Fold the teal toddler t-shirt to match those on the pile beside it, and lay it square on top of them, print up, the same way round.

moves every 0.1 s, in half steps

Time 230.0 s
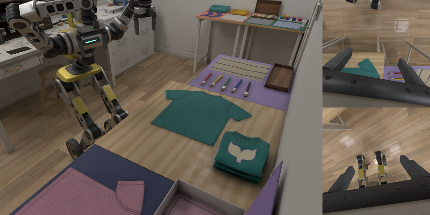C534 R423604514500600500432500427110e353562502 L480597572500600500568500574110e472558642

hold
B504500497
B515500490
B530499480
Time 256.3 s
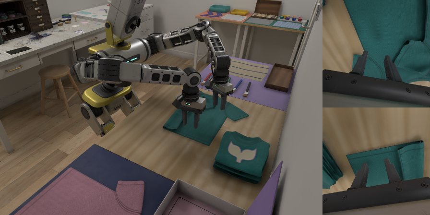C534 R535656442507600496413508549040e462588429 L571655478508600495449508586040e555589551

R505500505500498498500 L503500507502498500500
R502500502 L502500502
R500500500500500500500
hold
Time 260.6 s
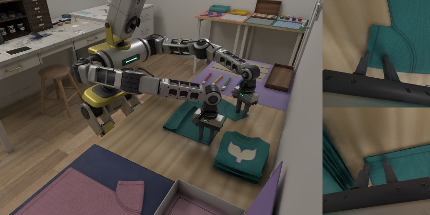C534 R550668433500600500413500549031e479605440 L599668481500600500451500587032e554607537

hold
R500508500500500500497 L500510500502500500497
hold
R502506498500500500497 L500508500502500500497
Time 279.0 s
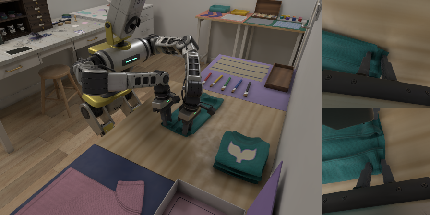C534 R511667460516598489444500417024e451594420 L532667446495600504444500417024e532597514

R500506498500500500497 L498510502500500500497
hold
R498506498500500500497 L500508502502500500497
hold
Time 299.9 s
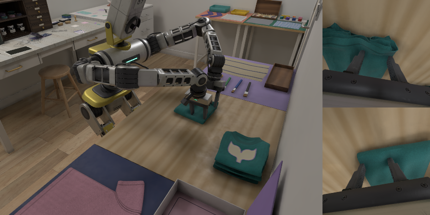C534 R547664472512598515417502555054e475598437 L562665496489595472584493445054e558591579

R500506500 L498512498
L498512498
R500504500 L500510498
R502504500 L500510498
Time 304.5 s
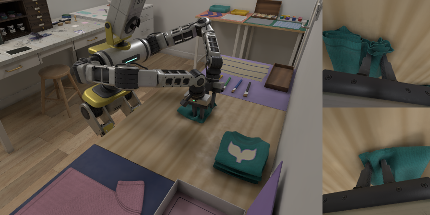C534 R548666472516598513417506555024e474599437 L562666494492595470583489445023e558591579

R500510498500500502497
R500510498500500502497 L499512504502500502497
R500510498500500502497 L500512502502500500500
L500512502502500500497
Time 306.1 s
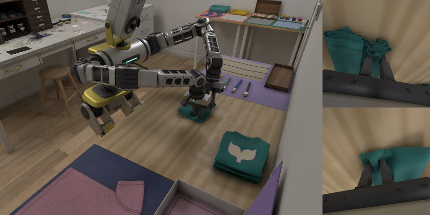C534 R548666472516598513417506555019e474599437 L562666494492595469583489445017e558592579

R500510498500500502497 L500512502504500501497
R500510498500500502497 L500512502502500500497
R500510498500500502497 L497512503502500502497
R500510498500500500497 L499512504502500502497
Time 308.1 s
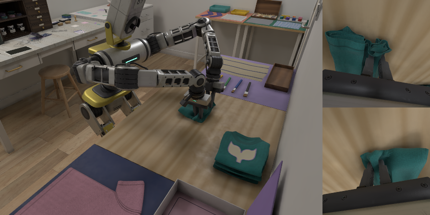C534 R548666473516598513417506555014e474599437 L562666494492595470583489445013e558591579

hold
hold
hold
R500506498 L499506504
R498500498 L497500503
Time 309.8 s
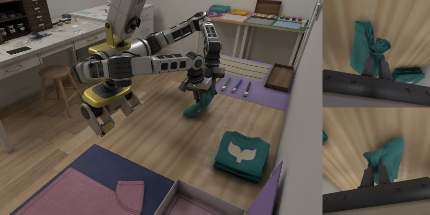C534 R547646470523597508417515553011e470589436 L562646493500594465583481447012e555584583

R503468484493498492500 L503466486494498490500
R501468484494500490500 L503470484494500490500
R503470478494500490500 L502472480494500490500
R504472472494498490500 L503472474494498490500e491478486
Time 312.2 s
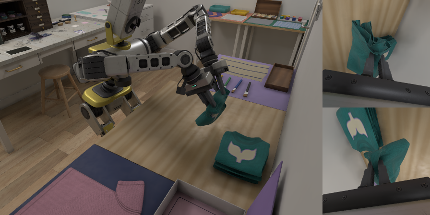C534 R553627436556582489428555542011e452584425 L566628459534577446570441459012e548572560

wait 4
R500500498
hold
R500500500
hold
hold
hold
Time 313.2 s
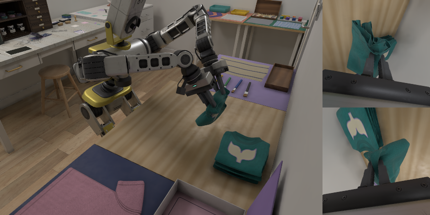C534 R553627436556582489428555542011e452584425 L566628459534577446570441459012e548572560

hold
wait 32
R500500498500498498500 L501498496498498498500
R501498494498498498500 L501496494497498495500
R502498490498498498500 L502496490
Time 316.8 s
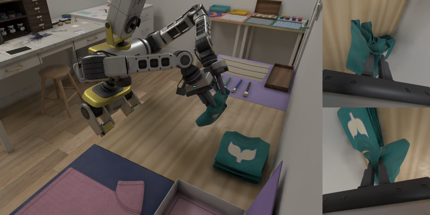C534 R553627435557581489428556541011e451584424 L566627458536576446569440460012e547571559

R503496486497498495500 L505496487499500496500
R507496479497500495500 L507496479497500495500
R508496473497500493500 L505494475495498493500
R509496469496498491500 L508494471495498493500
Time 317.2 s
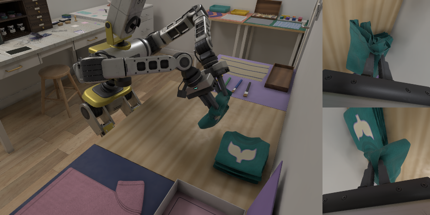C534 R554626430561578488430560539011e450585423 L567626454539573444567436462012e546571555

R510494465494498490500 L510492465494498490500
R512494464494500490500 L512494464494498489500
R514494464494500490500 L514494464494498489500
R514494462494498489500 L514494464494500490500
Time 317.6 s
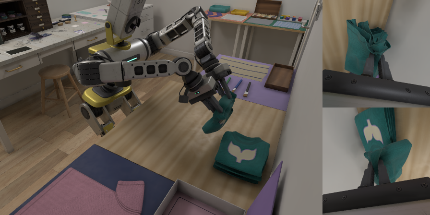C534 R557625423566574485434566536011e449587421 L570625446544569442563430465012e545572549

R514494462494498489500 L514496464492500488500e498512473
R516496465492498488500 L514496464492498488500e511532476
R518496465492498488500 L515496466494498489500e521548478
R518498465494500489500 L517496467494498489500e521550478
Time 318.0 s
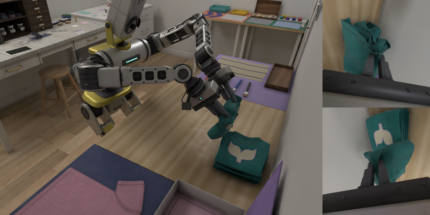C534 R561624414573566483440574531011e449590420 L573624438551561439556423470012e546578543

R518498465495500487500 L518496465493498486500e515546477
R518496465493500486500 L518496465493498486500e507540475
R518498465493498486500 L518498465493500486500e503536474
R520496465493498486500 L519498467493500486500e501532476
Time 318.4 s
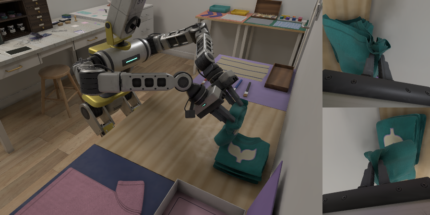C534 R564624408578559481447580528011e449593419 L577624431556554437550417474012e549587537

R520498465493500486500 L519498467491500486500e501532478
R521498468493500486500 L521498468491500486500e499532475
R523498468493500486500 L523500468493498486500e495532474
R525500469493500486500 L523498470493498486500e495534476
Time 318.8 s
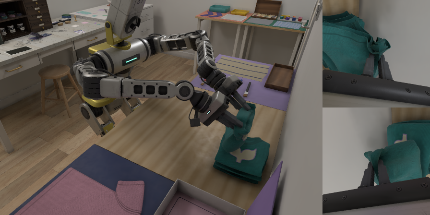C534 R569623400584549478455586523011e451597419 L582623424562544435541411479011e548594531

R525502471491500486500 L524500472493500486500e495534476
R527502471491498486500 L527500471491500486500e493534476
R527502471493498486500 L527500471491498484500e489534475
R529502471493500486500 L528502473493498484500e487534475
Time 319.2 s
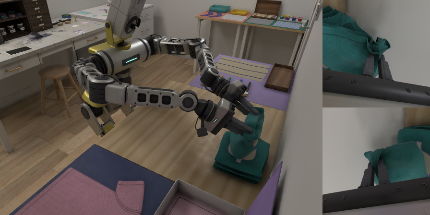C534 R575624394589539476464592517011e455602420 L587623417566533433531406485011e546602526

R530502474493500486500 L528504475493500486500e487534475
R529504478495500487500 L527506477494500489500
R527506477496500489500 L527506479496500491500
R525508479495500493500 L524506483495500493500
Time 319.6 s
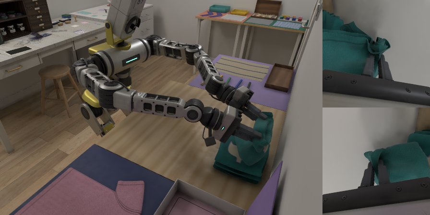C534 R582625388592529475474596513011e461608423 L594625411569524432522403489011e542608520

R522510484495500495500 L522510484495500493500
R519508488497500495500 L517510487
R514508491 L512508490498500498500
R508506493 L509506496498500498500
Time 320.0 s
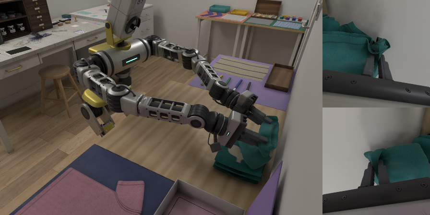C534 R586627386593526475476596511010e467614427 L598627409570521431520402491011e538612516

R505504495498502498500 L505504497
hold
R500502500500500500500
R500500500
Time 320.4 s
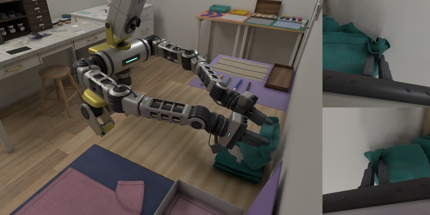C534 R586627385593526474477597511010e468615428 L598627408570520431519402491011e537613515

hold
hold
R498496502 L500496500
R497492503500502502500 L500494502502500500500
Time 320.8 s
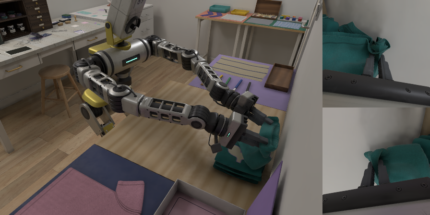C534 R586627385593526474476597511010e468615428 L598627408570520431519402491011e537613515

R495488503502502502500 L495488503503500503500
R490484506503500505500 L492484507503500505500
R486480507503500507500 L490478508503500507500
R485474511505500507500 L487476512503500507500
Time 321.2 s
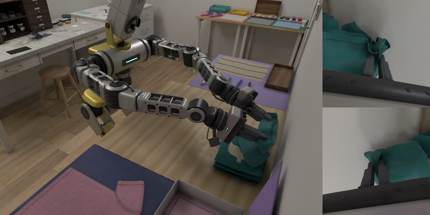C534 R584623387592530474472595514011e466610426 L596623410569525432523404488011e539609517

R483472515506500510500 L483472515504502509500
R478470518506500511500 L480470518506502511500
R474468525507502514500 L475466523507500514500
R469468528508502518500 L469468528509500516500
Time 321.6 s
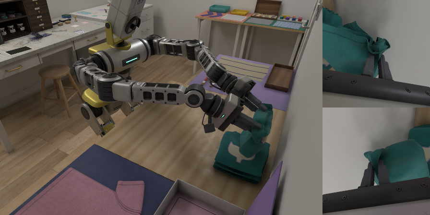C534 R579616391588540475464591519011e461602424 L591616415566535433532407483011e543603522

R466470536508500518500 L468470536510502519500
R465472540510500519500 L467472540510502521500
R466478542510500521500 L466478542510500521500
R466486544510500521500e483460504 L466486544510500519500
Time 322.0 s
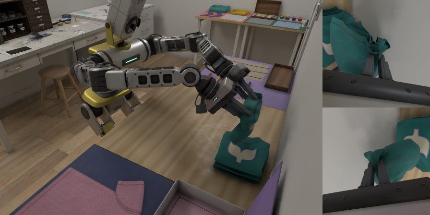C534 R571611400581554479451583525010e456593423 L583611424559549435545414476011e547597529

R466494546510502519500 L468492544511500517500
R467496548509502516500 L470496547511500517500e513478534
R469498549509500516500 L469498549508502518500
R469498551508500518504 L469498549508502518500
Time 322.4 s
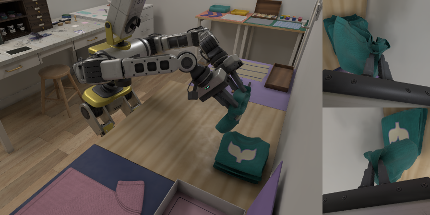C534 R564610411573565482441575531010e452586424 L576610434551560439556422470011e551592537

R470496553508500518500 L471498549509500516500
R470496553509502516500 L471498551509500516500
R468500553509502516500 L471498551509502516504
R468500553509500514500 L469498551509502514500
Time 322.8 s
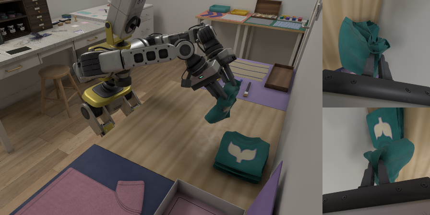C534 R558609421565574485434566536010e451581425 L571610444544569442563431466011e554591545

R467500548509500514500 L467500550509500514500
R465500548509500514500 L467500548509500514500
R467500550507500514500 L467502548509500514500
R467500550507502514500 L467502548509500514500
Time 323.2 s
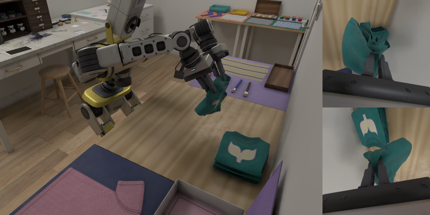C534 R550609432558581490428556540010e449578426 L563610455536577447570440461011e556590552

R467502550507502514500 L467502550507502514500
R465504550507500514500 L465502550507502514500e505494534
R465504550507500514500 L465504548507500514500e503492531
R463504547507500514500 L465504548507500514500
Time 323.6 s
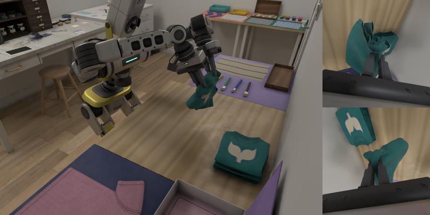C534 R541610445548588494422545544010e447575427 L555610467527583451576451457011e557589559

R463506547507500514500e492484509 L466506546507502514500
R464506545508502512500 L464506545508502512500
R462506543508502512500 L460504543508500512500
R460506543508500512500 L460504543508500512500
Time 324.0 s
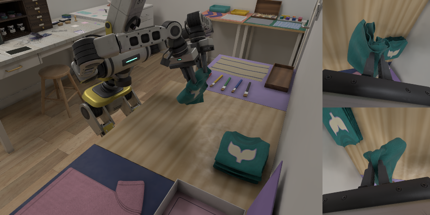C534 R533612455540592499419535547010e446573428 L546611477518588456580460454011e558589565

R458506542506500511500 L461508541506500511500
R459506540506500510500 L459510540506500510500
R457510538506500510500 L457510540508500510500
R458514536506500511500 L455510537506500510500e487468534
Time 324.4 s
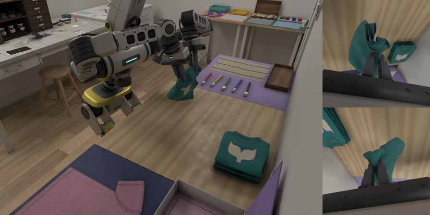C534 R524613463533594503417527548010e443571428 L537613486512591460582468453011e558589569

R458514536506500511500 L458514536506502510500e470434553
R458514536506500510500 L460514534506500510500e462430553
R461514530505500507500 L463514531504498509500e465446541
R466514525505498507500 L467514528502500509500e469460532
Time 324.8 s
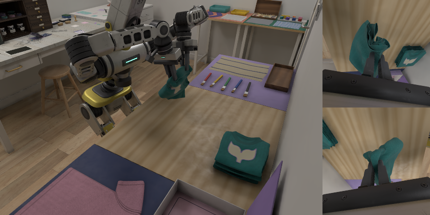C534 R515617471527596507415520549010e441571428 L528617493506593463584475452011e551576580

R471512522503498507500 L471512522503500507500e474466525
R475512519503500505500 L476510517503500505500e478474516
R481508514 L481508514503500503500e483480511
R485506511502500502500 L483506511e486486509
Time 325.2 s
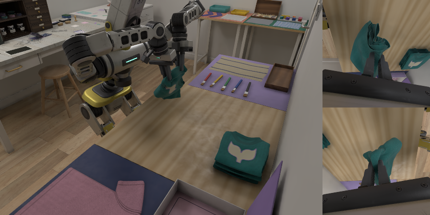C534 R510619475524597509415517549010e439571427 L523619497503594465585479452011e546570584

R488504508501500504500 L488504508502500502500e490490506
R493502505 L493502505e495496503
Le500498502
hold
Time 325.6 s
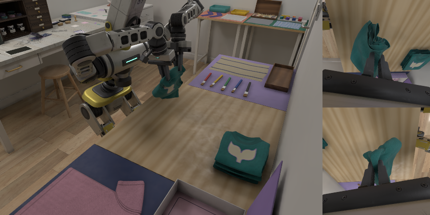C534 R509619476523597509414515549010e439571427 L522619498503594465585480451011e545569585

hold
R500502500
hold
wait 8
R500502498 L500504502500500502500
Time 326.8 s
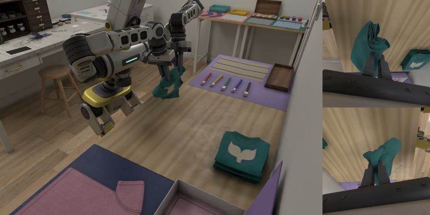C534 R509619476523597509414515549010e439571427 L522619498502594465585480451011e545569585

R500506498502500500500 L500506502
R500510500 L500510500502502502500
R500514500 L500514500
R500520498502500502500 L502520500e500500500
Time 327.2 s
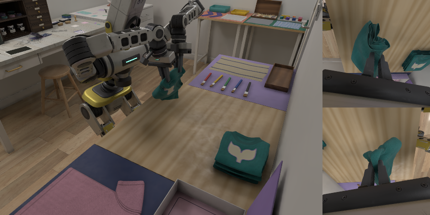C534 R509621475522597510414515549010e439572426 L522622498501594466585481450011e546570585

R500526498 L502526498502500502500e498498500
R503530497502500502500e504506499 L502530498e501502496
R505534497 L504534499502500502500e505504495
R504534499502500502500 L505536497e506504493
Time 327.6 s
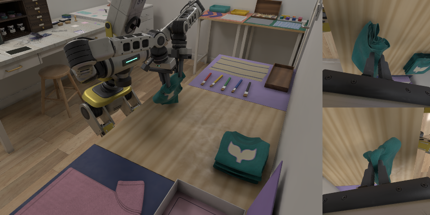C534 R509628475521597511414513549010e440573426 L523628498499594466585483450011e546570584

R507536497501500504500 L507536497502498502500e506506491
R510534494 L509534496502500502500e508508490
R514534493502500502500 L514532493501500504500
R517534489502500502500 L516534491
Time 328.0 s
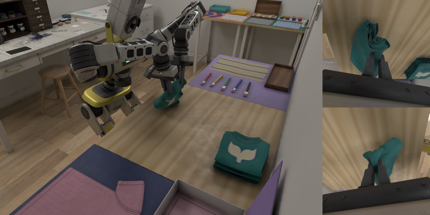C534 R511636474519598512414511550010e443576425 L525636497497594467586485450011e548572582

R519532490502500502500 L519532490502500502500
R521530490 L521530490
R521530488502500502500 L521530488502500502500
R521530488 L521530488
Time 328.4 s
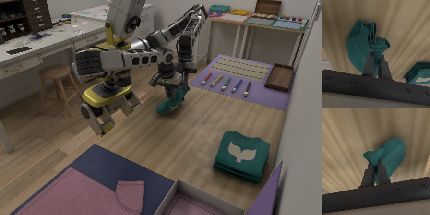C534 R515642472517598513414509550010e447580424 L528642495496595468586487450011e551575579

R521528488 L521528488
R521526488500500502500 L523526489502500502500
R523526487 L523526487
R526526485502500502500 L525526487
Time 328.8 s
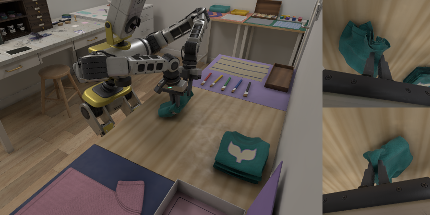C534 R521649469516598513414507550010e452584424 L534649491494595469586489450011e553578576

R526524485 L525524487
R526524485 L526524485
R525524487 L526524485502500502500
R526522485 L528522485
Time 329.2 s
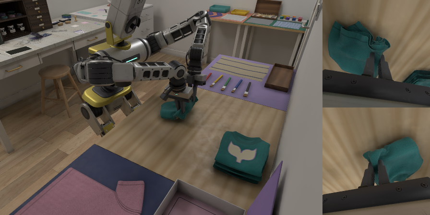C534 R527654465515598514413506550010e456588424 L540655488494595470586490450011e555582573

R528520485 L528520485
R530520484 L528520485
R530520484 L530518484
R528518484 L530518484
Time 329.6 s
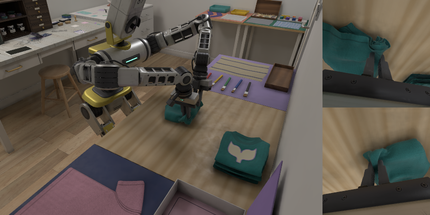C534 R533659462515598514413506550010e460592425 L546659485493595470586490450011e557585570

R526518485 L526518485
R521516486 L521518488
R516516491 L516516491
R513516495 L511514494
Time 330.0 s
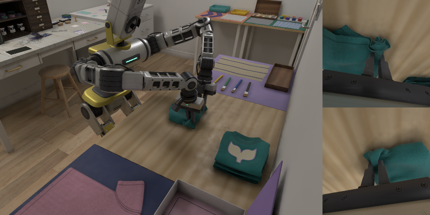C534 R538663459515598514413506550010e463596427 L551663482493595470586490450011e558588567

R509514496 L509514496
R505510495 L507512497
R503508497 L504508499
hold
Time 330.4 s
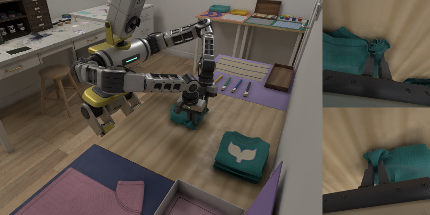C534 R539664458515598514413506550010e464597427 L552665481493595470586490450011e558590566

hold
hold
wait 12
R500506500500500502538 L502506500500500500537
R500504500
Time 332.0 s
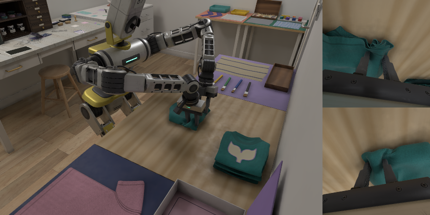C534 R539665458514598514413506550044e464597427 L552665481493595470586490450045e558590566

R500500500 L500502500
hold
R500500500
hold
R500502500 L500502500
hold
